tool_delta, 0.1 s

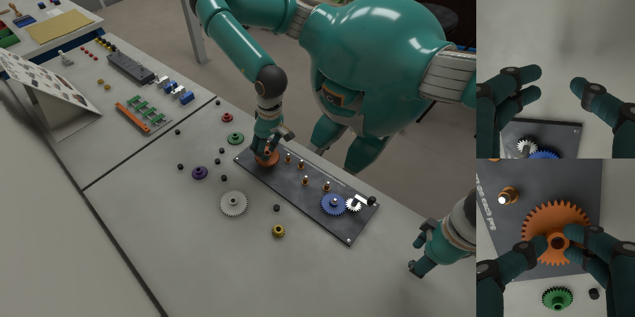R 30 571 458, -4 100 -3, -74 -5 -67, 14, tips 0 -16 145, 12 15 147, -12 15 146. L 323 567 149, 4 100 4, -70 6 -71, 27, tips 0 23 146, 12 -21 147, -12 -22 147. Base. Camera 639, -8 79 61, 99 10 0

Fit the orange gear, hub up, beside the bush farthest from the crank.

R500500507500500500486t500507497i500493498m500494498 L500500500500500500501t500500500i500499500m500499500 B500500500
